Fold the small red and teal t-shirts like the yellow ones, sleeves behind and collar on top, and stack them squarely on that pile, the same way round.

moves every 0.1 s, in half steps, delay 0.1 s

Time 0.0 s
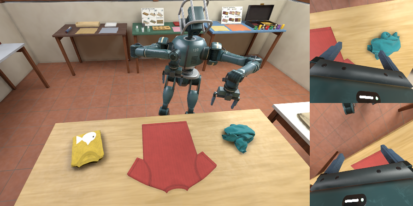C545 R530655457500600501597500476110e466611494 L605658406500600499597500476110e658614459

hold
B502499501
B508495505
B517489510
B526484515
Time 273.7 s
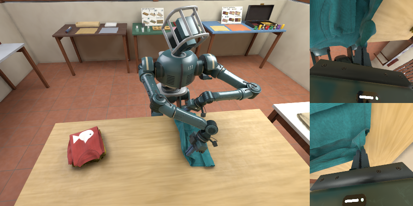C545 R548698345453584475514479403003e507636389 L550688418440578517420443482003e657645431

R511504502496502507500 L522518503495514511500
R509504501496502507500 L519516503494512506500
R509504501494502506500 L518518502492510504500
R509504501494502506500 L517518504494510506500
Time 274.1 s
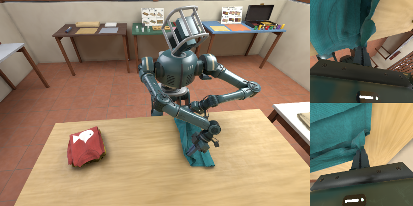C545 R550698346448581473513476404003e512637390 L555692419437575519423437492003e660648436

R509506501494500506500 L515520503494510506500
R509506501493500507500 L513520502492512504500
R507506500493502507500 L511520502492512504500
R506506502494502506500 L509520501494510506500
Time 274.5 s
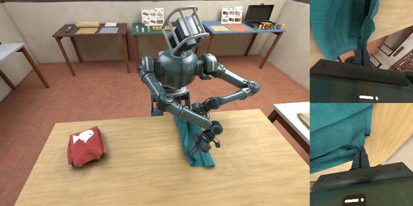C545 R552700346444577469514472405003e517639393 L558696420436574521425434502003e662649440

L504512501
R502502501 L500504500499502502500
L500500500
hold
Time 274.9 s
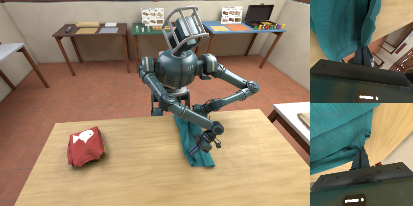C545 R552700346443575468514471405003e518639393 L559698420435573522427432506003e662650441

L500500500
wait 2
L500502500
R499506497 L502510501498502499500
R501512498 L502518501497504498500
R501514498 L503522499497506498500
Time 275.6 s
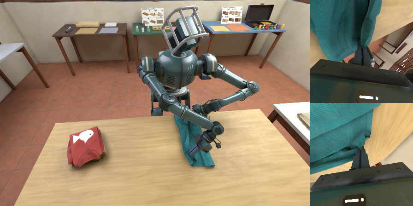C545 R552701346443576468514471405003e518640394 L559700420435573522426433507003e662651441

R501510498 L503520499497506498500
R501506498500500500500 L502514501495506497500
R502504501500500500510 L502510501495504497500
R502504501500500500508
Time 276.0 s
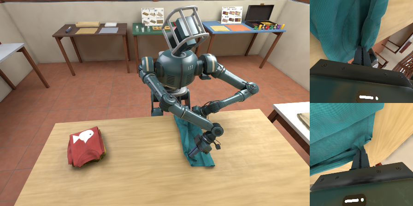C545 R553703346443576468513471405003e519641394 L560704420438575522425435512003e661652440

R500502500
L500500500500502500500
R498500499500500500511
R500500500
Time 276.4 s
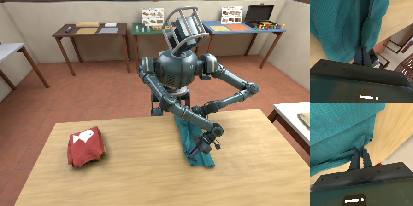C545 R553704346443576468514471405011e519641394 L560704420438575522425435513003e661652440

hold
hold
hold
R507496500501498496500
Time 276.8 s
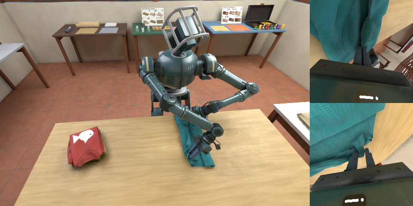C545 R553704346442576469514471405022e519641394 L560704420438576522425435513003e661652440

R514490500499498490505
R521482502500498488500
R525476502500496488508
R525474502500496488500
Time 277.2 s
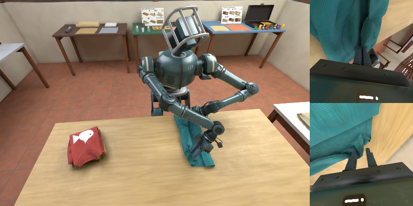C545 R557700346449580467513470406030e518638393 L560704420438575522425435513003e661652440

R521472502500496488500
R512470500501494484500
R504468501502494479500
R501464503504494479500
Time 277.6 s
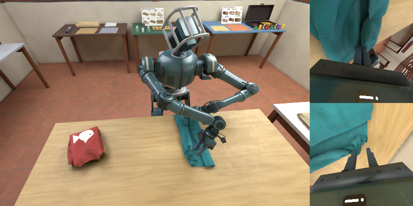C545 R560694346461586466513469406030e512634390 L560704420438575522425435513003e661652440

R501464503503492481500
R501478503500496488500
R500494500501500496500
R500500500
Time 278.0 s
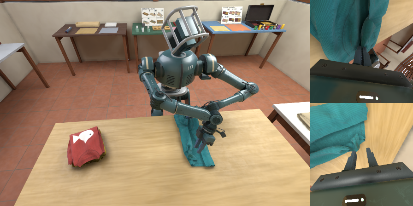C545 R560688347470589466513469406030e505631388 L560704420438576522425435513003e661652440

hold
R499500502501502498500
R488498500505510489500
R478496497507520478500
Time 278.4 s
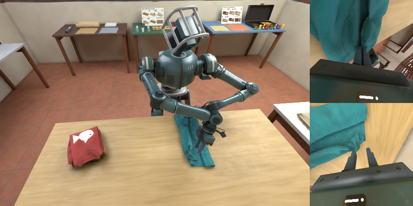C545 R560688347471590467511469405030e505631388 L560704420438575522425435513003e661652440

R473496497508526474500
R474498500508528474500
R475498498508528474500
R475498498509526472503
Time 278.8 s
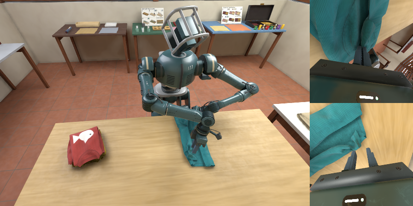C545 R553688346486597478484476404030e491632385 L560704420438575522425435513003e661652440

R477498499509526472500
R479498498508526474500
R482498498509526475500
R484500499509526475500
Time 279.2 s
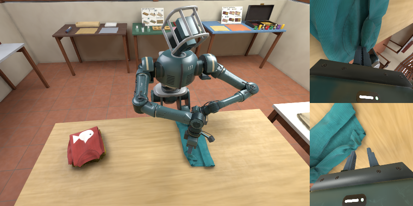C545 R549687346502599486461488409033e479635385 L560704420438575522425435513003e661652440

R486500500509526472500
R488500500509526472500
R491500499508526474500
R496500499508526474500
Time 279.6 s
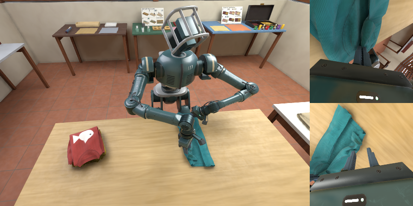C545 R546687346520597490442503418033e469640386 L560704420438575522425435513003e661652440

R498502499513524477500
R500504500518520480500
R500504500519518482500
R498506499519518482500
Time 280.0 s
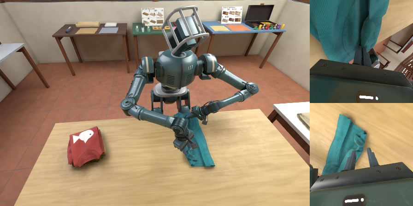C545 R546688346534594496431522431033e464644388 L560704420438575522425435513003e661652440

R500508500519518482500
R500510500521518483500
R500510500522518481500
R500512500519518482500
